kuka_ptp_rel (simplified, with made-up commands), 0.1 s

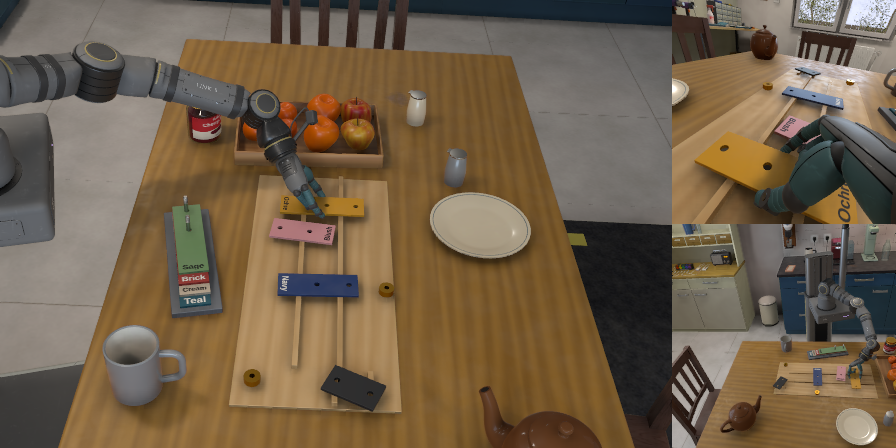R joints -41 102 -74 48 33 53 138, 658 -3 24, 58 -16 -80, -27 -96 0, 31, tips 12 9 104, 13 68 105, 5 37 56. Torso joints 562. Base. Camera 308 -1205 1027, 23 73 -64, 96 -26 5

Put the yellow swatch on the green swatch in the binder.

PTP_REL {A1 -1.07, A2 -1.86, A3 0.09, A4 2.43, A5 -0.12, A6 -0.21, A7 -1.64}
GRIP(15.7)
SET_middle({middle_x 0.0, middle_y 0.0, middle_z -1.4})
